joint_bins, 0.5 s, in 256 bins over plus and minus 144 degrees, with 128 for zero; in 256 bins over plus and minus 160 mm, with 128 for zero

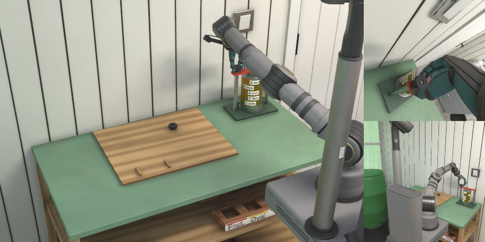R joints -33 61 -64 40 20 80 64, 637 28 197, 0 0 -100, 42 -91 0, 27, tips 11 19 104, 18 59 105, 3 58 105. Torso joints 574. Base. Camera -918 964 1096, 77 -36 -53, -42 -91 -1

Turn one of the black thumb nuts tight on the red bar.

132 107 147 153 137 99 68 132 129 122 128 128 135 128 128 134 128 128 128 128 128
